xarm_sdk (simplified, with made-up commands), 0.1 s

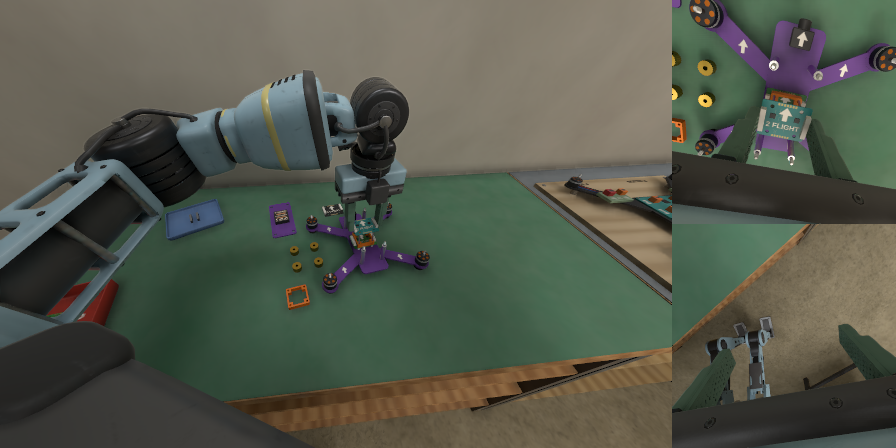R 365 -339 206, 0 0 -100, 0 -100 0, 110. L 549 80 77, 0 0 -100, 57 -82 0, 50. Base. Head 19 44. Camera 217 27 384, 68 24 -69, 33 -95 0
right.set_servo_cartesian([365.5, -339.0, 205.7, 180.0, 0.0, 0.0])
right.set_gripper_position(850)
left.set_servo_cartesian([548.6, 80.3, 76.6, 179.9, 0.2, 34.8])
left.set_gripper_position(385)
base.move(0.0, 0.0, 0.0)
head.move(19.0, 43.6)

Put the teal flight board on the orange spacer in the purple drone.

right.set_servo_cartesian([365.4, -339.0, 205.8, 180.0, 0.0, 0.0])
left.set_servo_cartesian([548.4, 80.2, 71.2, 179.9, 0.2, 34.8])
left.set_gripper_position(370)
base.move(-0.1, 0.0, 0.0)
